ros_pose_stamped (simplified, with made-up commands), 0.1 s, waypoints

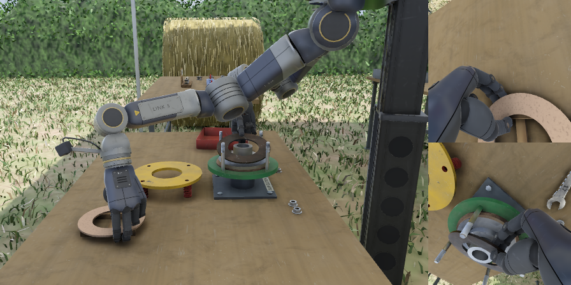R 314 92 138, -33 92 -20, 9 -18 -98, 0, tips 15 40 124, 23 54 125, 8 53 125, -9 40 61, -21 40 55. L 496 497 20, 16 -17 -97, 67 -71 23, 28, tips 15 -25 124, 24 -68 125, 6 -68 125, -10 -40 66, -22 -39 60. Base. Camera 92 1125 424, 27 -92 -28, -96 -28 -1
right_pose: {position: {x: 0.3136, y: 0.0924, z: 0.1385}, orientation: {x: -0.761, y: -0.140, z: 0.100, w: 0.625}}
right_gripper: {position: 0.0000}
right_thumb: {thumb_x: 0.0153, thumb_y: 0.0404, thumb_z: 0.1236}
right_index: {index_x: 0.0226, index_y: 0.0542, index_z: 0.1247}
right_middle: {middle_x: 0.0076, middle_y: 0.0534, middle_z: 0.1246}
right_ring: {ring_x: -0.0094, ring_y: 0.0400, ring_z: 0.0610}
right_little: {little_x: -0.0207, little_y: 0.0396, little_z: 0.0553}
left_pose: {position: {x: 0.4960, y: 0.4972, z: 0.0201}, orientation: {x: 0.924, y: 0.366, z: 0.043, w: 0.106}}
left_gripper: {position: 0.0278}
left_thumb: {thumb_x: 0.0147, thumb_y: -0.0251, thumb_z: 0.1243}
left_index: {index_x: 0.0237, index_y: -0.0680, index_z: 0.1253}
left_middle: {middle_x: 0.0064, middle_y: -0.0678, middle_z: 0.1251}
left_ring: {ring_x: -0.0098, ring_y: -0.0401, ring_z: 0.0659}
left_little: {little_x: -0.0217, little_y: -0.0390, little_z: 0.0597}
base: {forward: 0.0000, left: 0.0000, turn_left: 0.000}

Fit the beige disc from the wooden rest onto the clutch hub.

right_pose: {position: {x: 0.3155, y: 0.0901, z: 0.1841}, orientation: {x: -0.775, y: -0.126, z: 0.100, w: 0.612}}
right_gripper: {position: 0.0009}
right_thumb: {thumb_x: 0.0181, thumb_y: 0.0662, thumb_z: 0.1111}
right_index: {index_x: 0.0207, index_y: 0.0412, index_z: 0.1197}
right_middle: {middle_x: 0.0054, middle_y: 0.0417, middle_z: 0.1181}
right_ring: {ring_x: -0.0094, ring_y: 0.0410, ring_z: 0.0570}
right_little: {little_x: -0.0210, little_y: 0.0408, little_z: 0.0526}
left_pose: {position: {x: 0.4924, y: 0.5007, z: 0.0201}, orientation: {x: 0.921, y: 0.365, z: 0.052, w: 0.130}}
left_gripper: {position: 0.0200}
left_thumb: {thumb_x: 0.0151, thumb_y: -0.0327, thumb_z: 0.1230}
left_index: {index_x: 0.0236, index_y: -0.0660, index_z: 0.1248}
left_middle: {middle_x: 0.0064, middle_y: -0.0661, middle_z: 0.1247}
left_ring: {ring_x: -0.0098, ring_y: -0.0401, ring_z: 0.0627}
left_little: {little_x: -0.0207, little_y: -0.0391, little_z: 0.0587}
base: {forward: -0.0001, left: 0.0000, turn_left: 0.000}
